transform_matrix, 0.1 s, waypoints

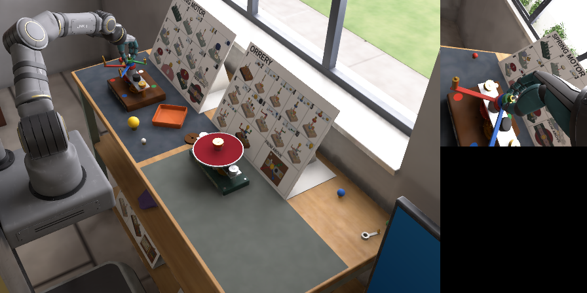R 451 434 135, 0 0 -100, 89 46 0, 18, tips 13 24 105, 20 54 105, 6 56 105. Base. Camera -42 -1007 1043, 38 64 -66, 86 -52 0
matrix: -0.463 0.886 0.000 0.451 0.886 0.463 0.001 0.434 0.001 0.000 -1.000 0.135; gripper: 0.018; thumb: 0.013 0.024 0.105; index: 0.020 0.054 0.105; middle: 0.006 0.056 0.105
base: 0.000 0.000 0.000

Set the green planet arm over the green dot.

matrix: -0.462 0.887 -0.002 0.451 0.887 0.462 0.001 0.434 0.002 -0.001 -1.000 0.131; gripper: 0.004; thumb: 0.014 0.038 0.101; index: 0.019 0.046 0.104; middle: 0.006 0.050 0.103
base: 0.000 -0.001 0.000
